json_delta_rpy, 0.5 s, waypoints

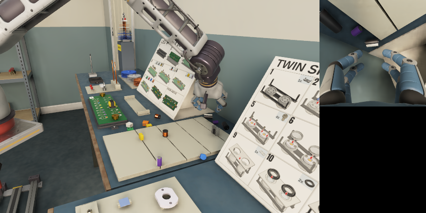R 712 -613 55, 64 -1 -77, 0 100 0, 45, tips 18 -31 147, 18 31 146, -18 30 147, -18 -31 147. Base. Camera -45 -692 339, 87 32 -37, 35 -94 0

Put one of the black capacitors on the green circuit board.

{"arm": {"position": {"x": -5.9, "y": -2.7, "z": -13.7}, "rotation": {"roll": -0.3, "pitch": -9.9, "yaw": -3.3}, "thumb": {"thumb_x": 0.0, "thumb_y": -0.1, "thumb_z": 0.0}, "index": {"index_x": 0.0, "index_y": -0.2, "index_z": 0.0}, "middle": {"middle_x": 0.0, "middle_y": -0.2, "middle_z": -0.8}, "ring": {"ring_x": 0.0, "ring_y": 0.5, "ring_z": 0.1}}}
